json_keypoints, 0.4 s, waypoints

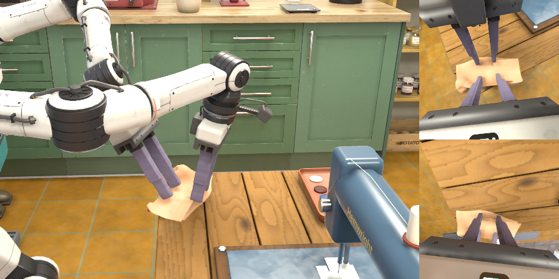R 551 -191 819, -19 9 -98, -42 -91 0, 40. L 490 -166 818, 45 -23 -86, -44 -90 1, 40. Camera 389 -1086 1325, 18 90 -40, 98 -20 0
{"right": {"points": [573.8, -201.6, 936.5, 563.3, -164.0, 819.1, 537.8, -218.6, 819.4]}, "left": {"points": [436.1, -137.7, 921.3, 476.9, -192.6, 818.2, 503.6, -138.5, 817.6]}}

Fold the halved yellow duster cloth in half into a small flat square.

{"right": {"points": [571.6, -201.4, 931.2, 562.0, -163.6, 813.8, 535.3, -217.6, 814.1]}, "left": {"points": [436.1, -137.2, 918.1, 476.2, -191.5, 814.4, 502.8, -137.3, 813.9]}}
